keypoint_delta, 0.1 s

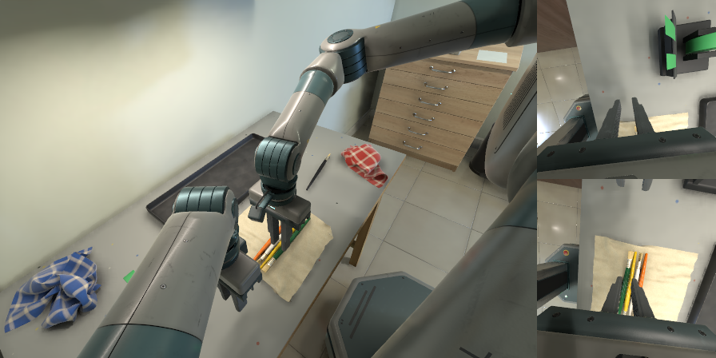R 3 547 368, 0 100 0, -79 0 61, 21. L -94 515 219, 0 100 0, -79 0 61, 26. Base. Camera 1378, -3 67 74, 100 5 0

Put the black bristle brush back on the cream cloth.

R518494524499500500499500500 L500500500 B500500500
